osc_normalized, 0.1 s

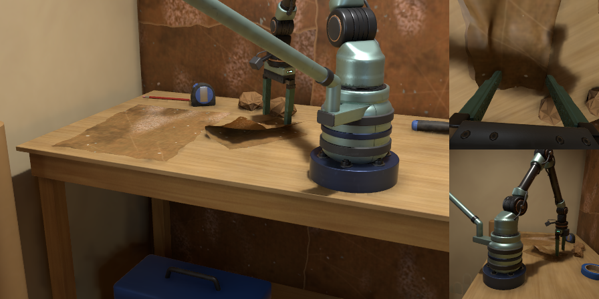R 360 -128 852, 8 -3 -100, 99 -9 9, 80. Camera -701 888 1259, 74 -59 -32, -62 -78 -1

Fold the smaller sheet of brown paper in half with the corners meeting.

[0.000, 0.000, -0.033, 0.006, -0.011, 0.005, -0.99]
